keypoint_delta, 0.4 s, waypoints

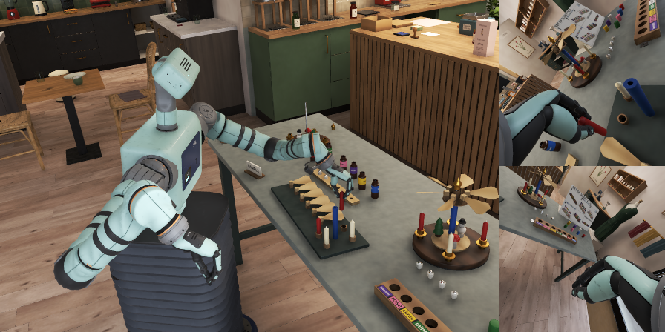R -143 618 736, 0 100 1, 96 0 -27, 0, tips 12 36 104, 18 44 105, 3 41 105. L 233 805 1312, 0 100 0, -96 0 27, 6, tips 12 -29 104, 19 -48 106, 3 -45 105. Base. Camera 928, -4 45 89, 100 10 0

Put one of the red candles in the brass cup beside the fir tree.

R500500501500499499500499499t500504499i500498499m500499499 L506475593504500496495501505t503485495i498512496m500502499 B500500500
